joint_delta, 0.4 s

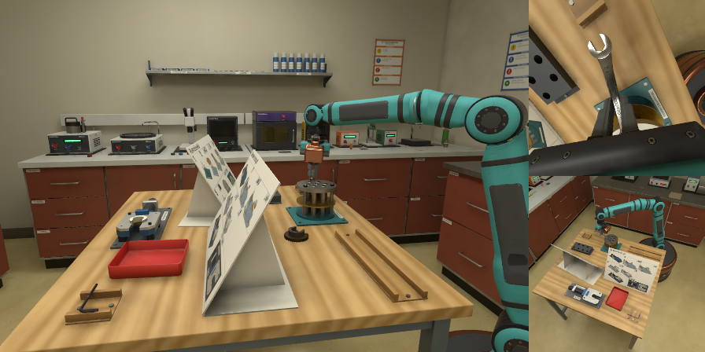R joints 54 10 86 1 81 -124, 488 -570 984, 5 -3 -100, -94 33 -6, 12. Base. Camera 869 603 1262, -16 -96 -23, -99 16 0

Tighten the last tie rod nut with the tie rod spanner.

R503488514491501625488 B500500500
